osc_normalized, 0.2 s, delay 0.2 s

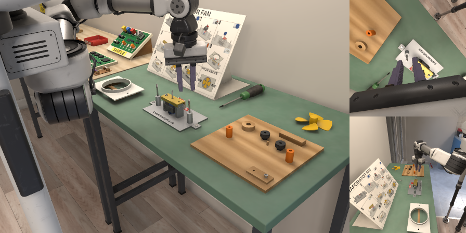R 578 20 125, 1 0 -100, -85 53 0, 23. Base. Camera 96 -648 483, 48 73 -48, 82 -57 -6

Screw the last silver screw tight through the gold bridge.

[-0.015, -0.266, -0.051, -0.004, -0.008, 0.446, 0.59, 0.000, 0.000, 0.000]
